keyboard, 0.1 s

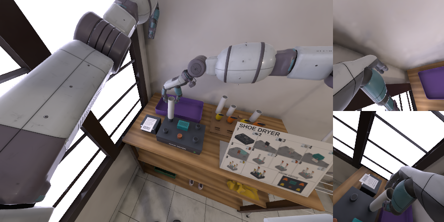R 31 445 523, 0 100 0, -93 0 36, 33, tips 21 31 153, 34 83 154, 8 84 154. L -90 162 787, -21 94 -27, 9 -26 -96, 119, tips 21 14 152, 30 -130 154, 6 -130 154. Base. Camera 711, 0 72 69, 100 0 0

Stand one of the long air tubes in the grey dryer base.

R> x15
